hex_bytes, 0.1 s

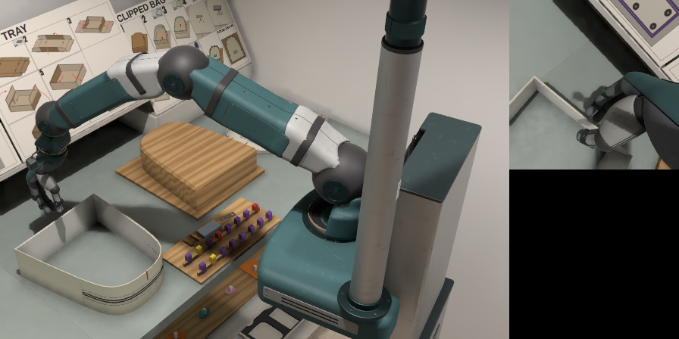R -449 1043 1228, 28 92 -27, -77 39 51, 23, tips 15 28 125, 21 66 125, 4 66 126. Base. Camera 1979, 0 60 80, 100 -1 0

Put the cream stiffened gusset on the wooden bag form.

7F283E8347DD80E7F2C23800800800800800800800800800800800800
